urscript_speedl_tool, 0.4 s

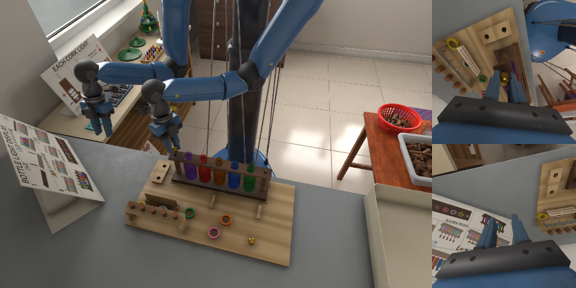R -425 658 672, -5 98 -20, 97 0 -26, 33. L -168 682 608, 12 98 -12, 71 0 71, 21. Base. Camera 855, -2 74 67, 100 3 0

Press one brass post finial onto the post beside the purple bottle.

speedl(in_tool([0.000, 0.000, 0.000, 0.00, 0.00, 0.00]), a=5) # right
rq_move(165) # right
speedl(in_tool([-0.001, 0.000, 0.007, 0.00, 0.00, 0.00]), a=5) # left
rq_move(254) # left
set_base([0.000, 0.000, 0.000])
